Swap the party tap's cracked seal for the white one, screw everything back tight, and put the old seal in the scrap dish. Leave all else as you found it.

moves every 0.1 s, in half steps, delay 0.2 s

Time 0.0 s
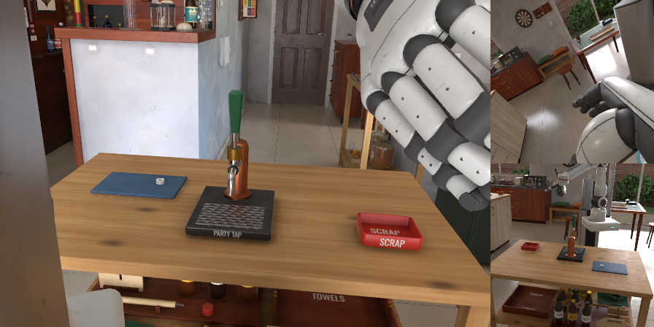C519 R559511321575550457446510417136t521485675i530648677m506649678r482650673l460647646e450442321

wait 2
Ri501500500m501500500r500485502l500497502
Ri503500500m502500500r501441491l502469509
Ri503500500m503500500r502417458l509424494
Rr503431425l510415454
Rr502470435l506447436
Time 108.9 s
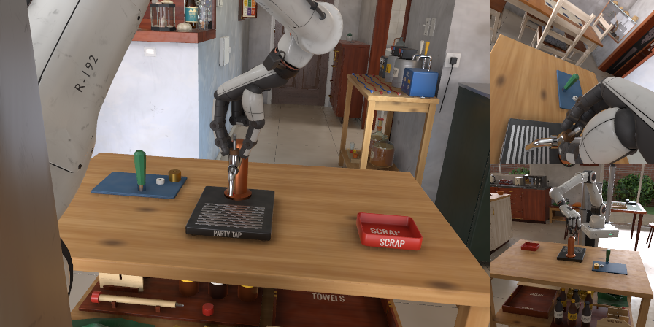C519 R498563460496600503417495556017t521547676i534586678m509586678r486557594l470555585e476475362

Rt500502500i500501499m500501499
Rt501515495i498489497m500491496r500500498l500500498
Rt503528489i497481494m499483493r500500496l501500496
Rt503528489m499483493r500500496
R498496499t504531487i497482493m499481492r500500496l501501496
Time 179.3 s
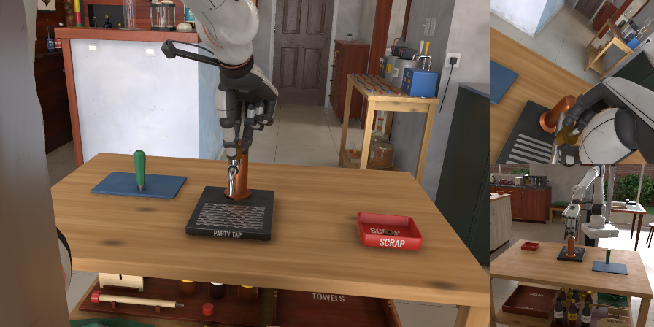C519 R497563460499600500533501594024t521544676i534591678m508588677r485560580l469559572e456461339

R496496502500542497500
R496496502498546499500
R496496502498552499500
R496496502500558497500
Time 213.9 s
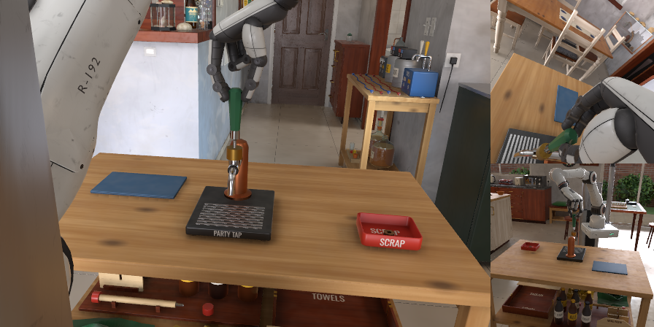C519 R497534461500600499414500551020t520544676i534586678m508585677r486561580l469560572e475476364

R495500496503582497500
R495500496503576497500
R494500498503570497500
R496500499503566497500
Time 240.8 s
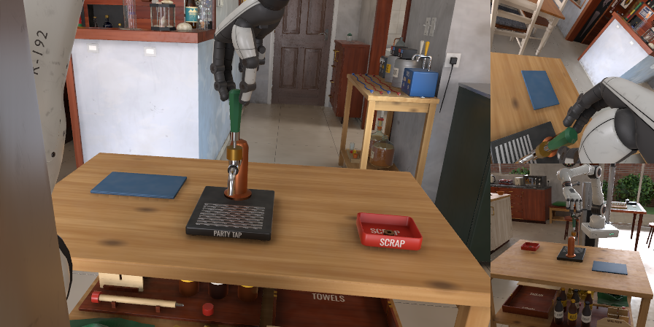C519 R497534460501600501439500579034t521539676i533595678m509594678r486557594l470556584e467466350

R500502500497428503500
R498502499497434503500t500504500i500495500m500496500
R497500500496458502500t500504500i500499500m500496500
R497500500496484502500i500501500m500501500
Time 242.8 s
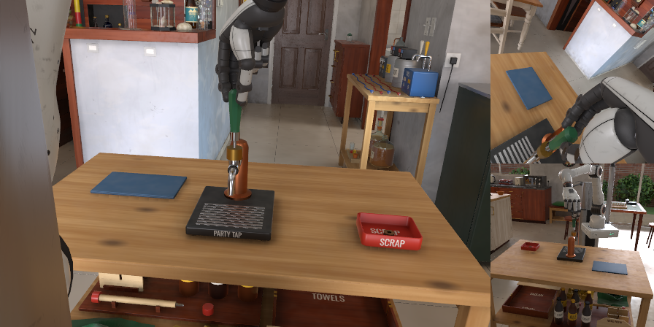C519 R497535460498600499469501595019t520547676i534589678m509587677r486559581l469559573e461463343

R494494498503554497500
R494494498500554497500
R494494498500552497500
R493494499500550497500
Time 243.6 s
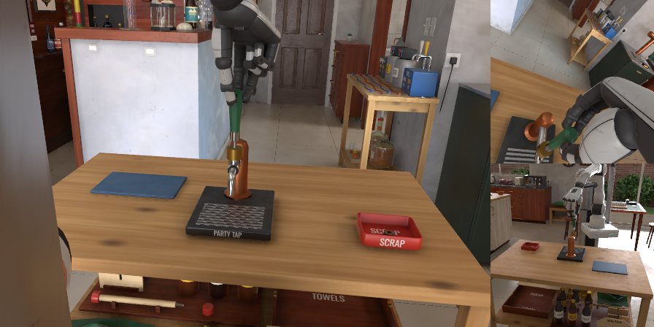C519 R497535460499600500551500586019t520547676i534589678m509587677r486560580l469559572e452460332

R494494500500572497500
R495496503498578499500
R495494503498582499500
R497496503497588500500t505526491i497485495r499501499
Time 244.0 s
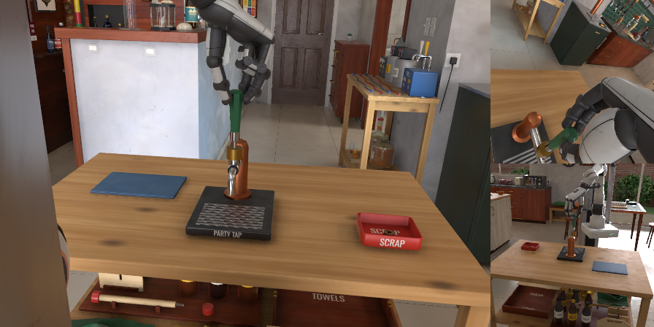C519 R496535460499600501586500551019t520547676i534589678m509587677r486560580l469559572e451461337

R497496503497586500500
R497496503497582500500
R499496502497576500500
R500496503497570500500
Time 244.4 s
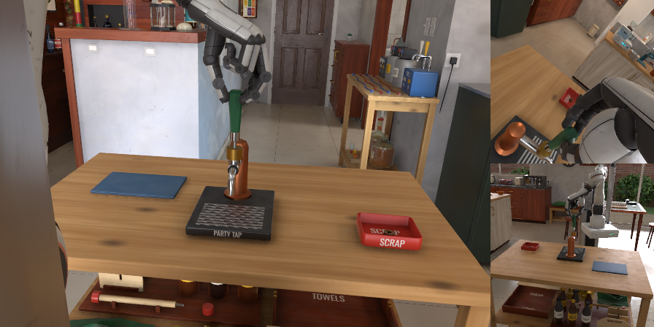C519 R496535460500600501599501489019t520547676i534589678m509587677r485561579l469560572e452466355

R502496501497564500500t504521493i497488496m500491496
R500496500499542502500t502508498i499495499m500496499
Rt500499500i500501500m500501500
R501496498499502502500m500501500
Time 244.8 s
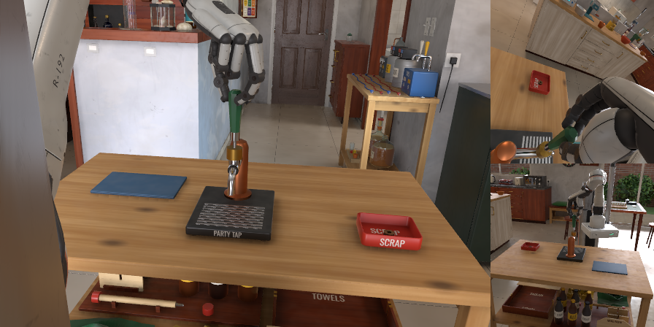C519 R496535461501600500580500440020t521547676i534589678m509587677r485561579l469560572e454478374

Rt500499500i500502500m500502500
Rt500498500i500502500m500502500
Rt500496500i500504500m500503500
R500498497i500503500
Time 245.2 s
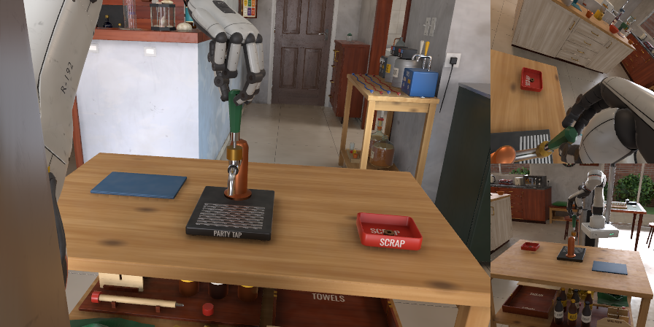C519 R496534461500600500576500434024t520545676i534591678m509590678r485561579l469560572e455480377

Ri500501500
R500498497500488500500t501498500m500501500r500499502l500500503
R498496496500464500500m500501500r501497509l500497507
R498496496500444500500t501498501r501498506l501495507
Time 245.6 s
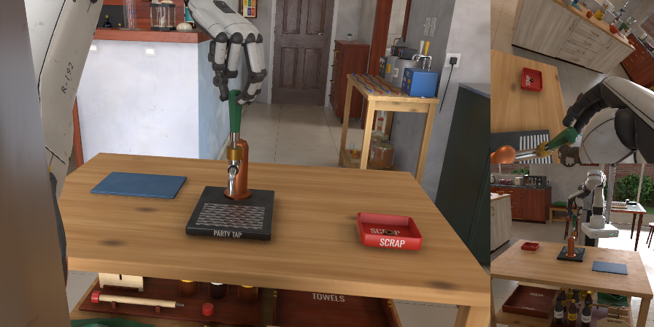C519 R496534461500600500576500435031t520541676i534595678m509593678r485561579l469560572e455480377

R498496496503434500500i499500500m500501500l501498506
R497496497503426500500r500498505l501501504
R495496496503422500500r500497505l501501504
R497496495503416500500r500498504
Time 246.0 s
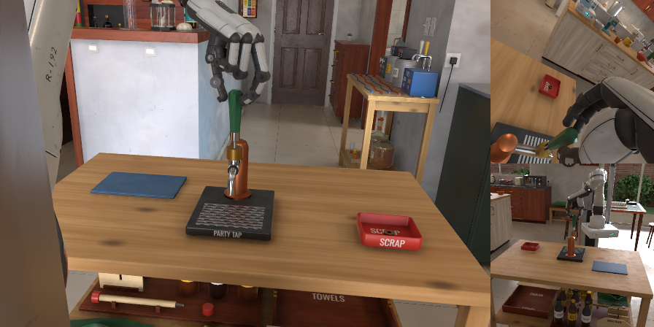C519 R496535461500600499594500467033t521539677i534594678m509594678r486558586l469555580e453472365

R500496494504412501500r500500503
R500494494504414501500l500499501
R501496496504416501500r499501502
R501496496504420501500
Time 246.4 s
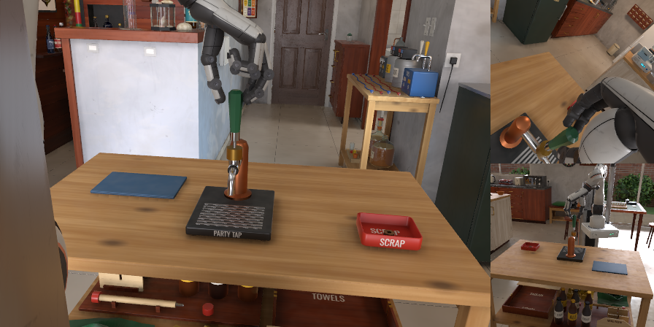C519 R496535460500600498596501529034t521539677i533594678m509594678r486556592l470556584e451463345

R501496496504430501500
R503496497504438501500
R503496497504444501500
R503498497503448500500
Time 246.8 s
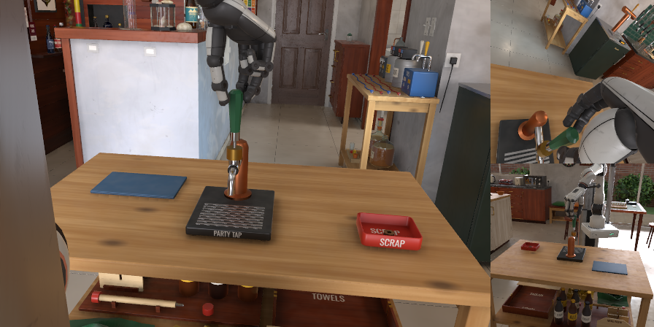C519 R496535460500600499563501577034t521539677i533594678m509594678r486556594l469556585e451460334

R503498497502448501500
R503498500502448501500
R503498500503448503500
R501500498500446503500
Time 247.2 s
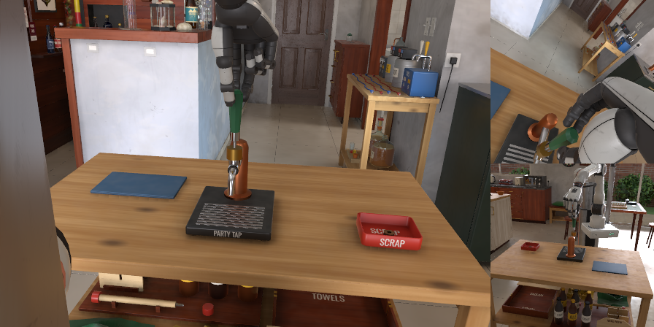C519 R496534460501600499527501596034t521539677i533594678m509594678r486556594l469555585e453460333

R501500498500444503500
R501500498500438503500
R501498498500432503500
R503500500500428503500
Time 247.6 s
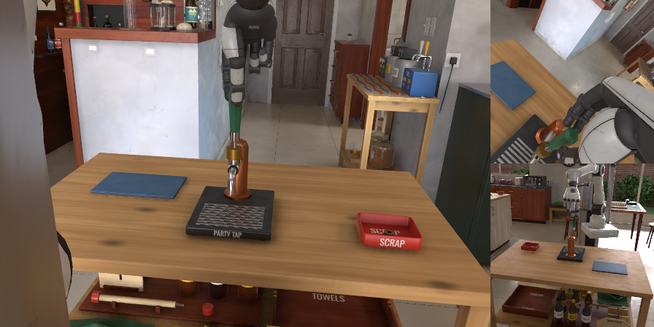C519 R497534460501600500487500599034t521539677i533594678m509594678r486556594l469555585e457461338

R503500500500420503500
R500500500499418502500
R500500500497418503500
R500500500497422503500t500506500i500495500m500496500
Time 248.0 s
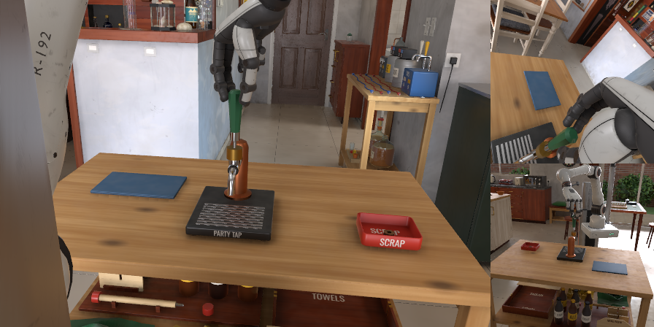C519 R497534460501600501436500577034t521539677i533594678m509594678r486557594l469555585e467467350

R500502500497430503500
R497500500496438502500t500506500i500494500m500496500
R497500500496464502500t500505500i500499500m500495500
R497500500496488502500t500500499
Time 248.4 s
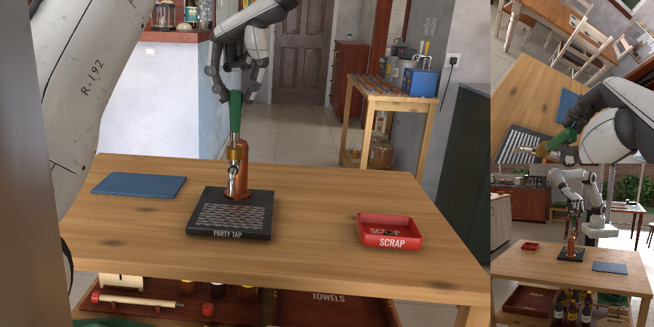C519 R497534460501600502404500529026t521543677i533591678m509591678r486557594l469555585e477479367

Rt500500499m500499500
Rt501512497i499492498m500496498r500501498l501500499
Rt502522494i499488497m500493497r500500496l501501496
Rt502523493i499488496m500492496r500500496
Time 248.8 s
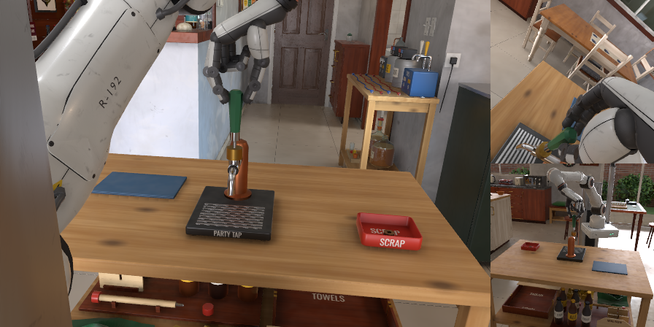C519 R497534461500600500401500513024t521544677i534590679m509588678r486557594l469555585e480485374

R498498496500514500500t502522493m500491496r500500496l501501496
R498498496500540500500t502522493i498488496r500500496l501501497
R498498496501560498500t503524492m499490496r500501496l501501497
R498496496501572498500t504527491i497486496m499489495r500501496l500501497
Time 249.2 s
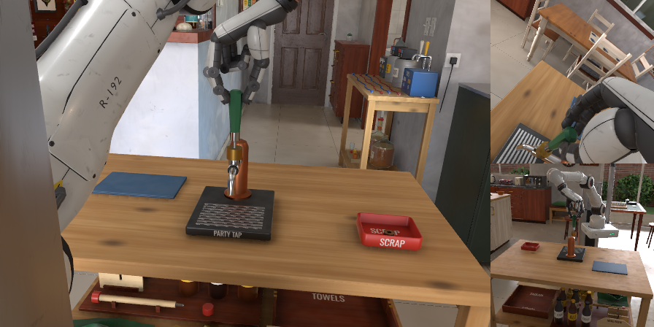C519 R497534461500600500402500517020t521547676i535588678m509588677r486557589l470557580e479484373

R498496496503578500500t504530490i497485496m499488495r500501496l500501497
R497496495504582498500i497485495r500501496l500501497
R497496495504584498500r500501496l500501497
R495496496504580498500r500501497l500501497
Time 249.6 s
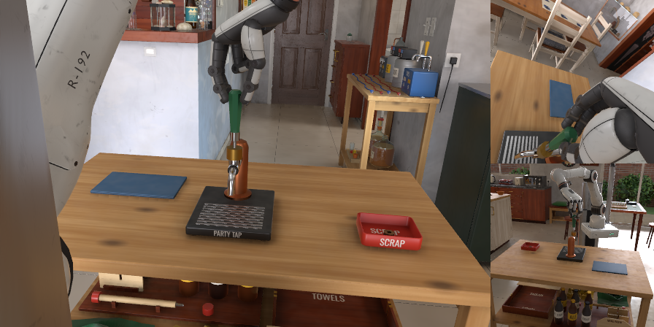C519 R497535460499600498422501563019t521547676i535588678m508587677r486558584l469558576e472471358

R497496497503574497500
R497496497503568497500r499502499
R496496499503562497500
R496496499503556497500
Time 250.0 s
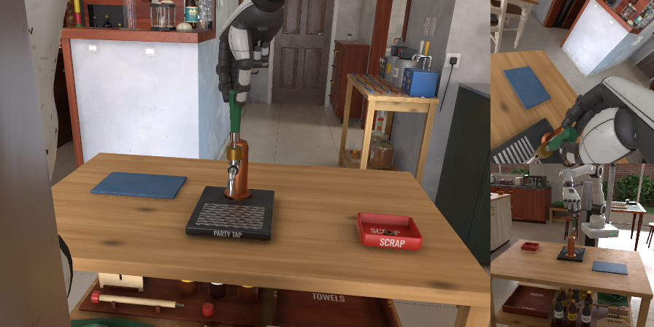C519 R497535460499600499472501596019t521547676i535588678m508587677r486558580l469559573e461463342

R496496499501554496500
R497496500501552496500
R497496500500550497500t505529490i496484495r500502499
R497496500500550497500
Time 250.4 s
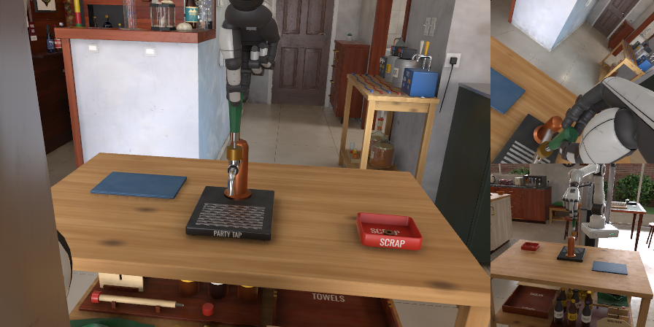C519 R497535460499600500516501599019t520547676i535588678m508587677r486560580l469560572e454460334

R497496500500554497500
R497496500500556497500
R497496500500560497500
R497496500500568497500
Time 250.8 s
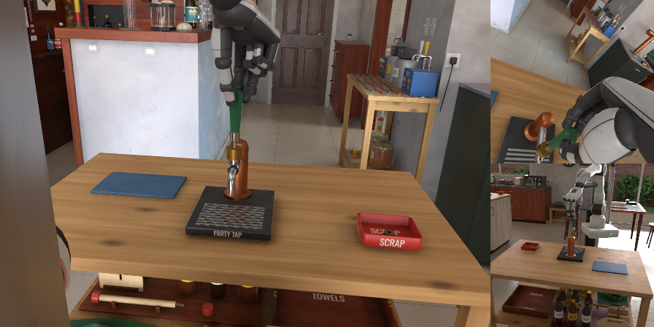C519 R497535460499600500553501585019t521547676i534589678m508587677r486561579l469560572e452460332

R499496502498574499500
R499496502498578499500
R499496502497584497500
R499496502497588497500
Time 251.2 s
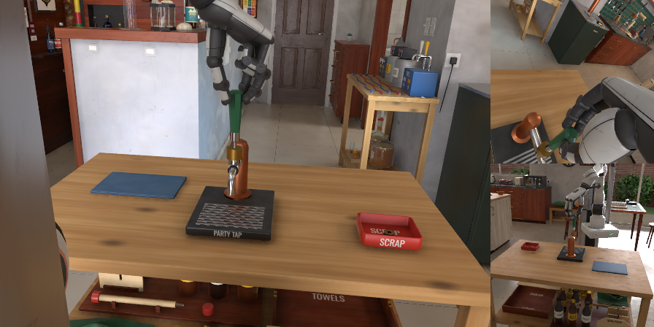C519 R496535460499600501587501549019t521547676i534589678m508587677r486561579l469560572e451461338

R499496502496586499500
R502496501497584500500
R502496501497576500500
R501496498497568500500
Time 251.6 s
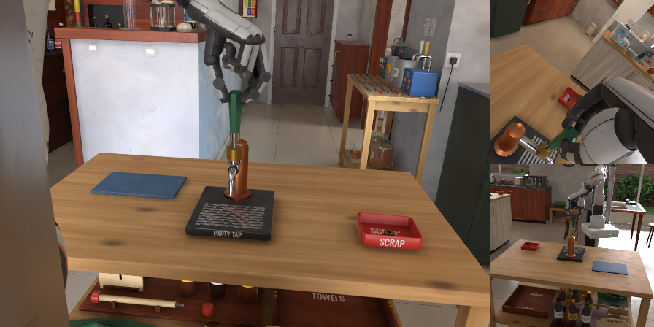C519 R496535460500600501599500487019t521547676i534589678m508587677r486561579l469560572e452467356

R501496498497560500500t504520493i498488496m500491496
R501498498497538500500t501506498i499496499m500497499
Rt500499500i500501500m500501500
Rt500499500m500501500
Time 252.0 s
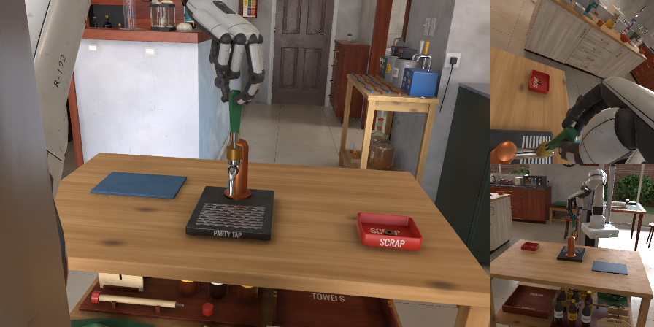C519 R496535461500600501579500439020t521547677i534589678m508587677r486561579l469560572e454478374

R500498497500500500500t500499500i500502500m500502500
R500498497t500499500i500502500m500503500
Rt500494500i500506500m500506500r500499502l500499502
Rt501493500i500504500r500498506l501498505
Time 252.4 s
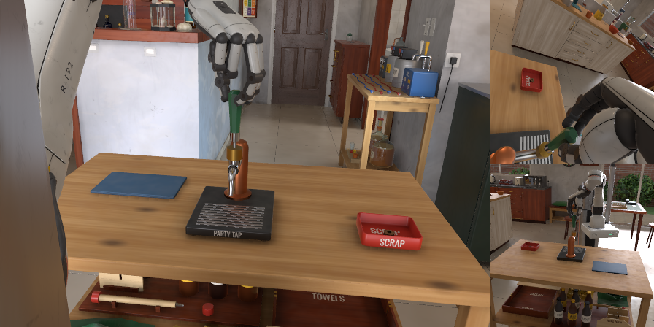C519 R496535461500600500576500434025t521544677i534591678m508590677r486561579l469560572e455480377

R500498497500498500500t501495500i500501500m501502501r500495507l502496506
R500498497500476500500t500499500r500498508l501499505
R498496496500450500500t500501500m501499500r500500505l500500505
R498496496502436501500r500500506l500500504
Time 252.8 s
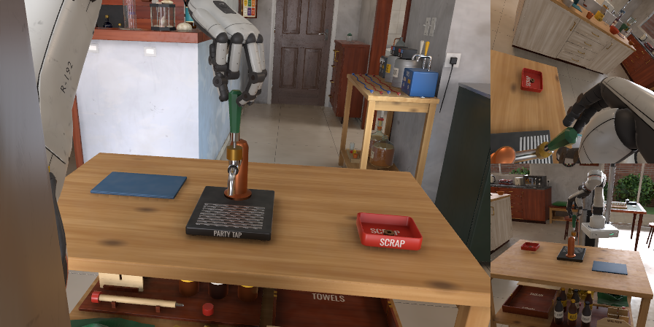C519 R496535461500600500577500436035t521538677i534595679m509595678r486557586l470556578e455480377

R497496497502428501500r500500503
R497496497503422500500r500500503l501500502
R498496496503414500500r500500502l501500502
R498496496503412500500
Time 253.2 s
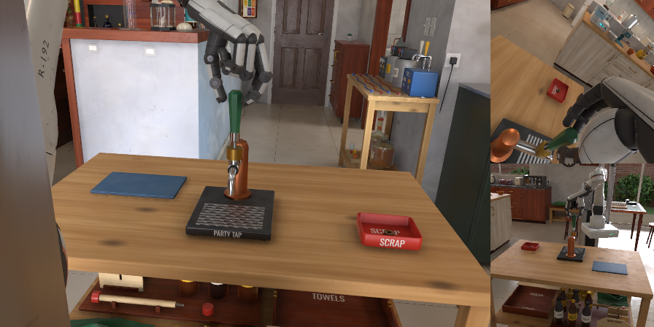C519 R496535461499600499598500482034t521539677i534594678m509594678r486558592l469556582e452470363

R498496496504412501500l500499501
R500496494504416501500
R501496496504420501500
R501496496504426501500
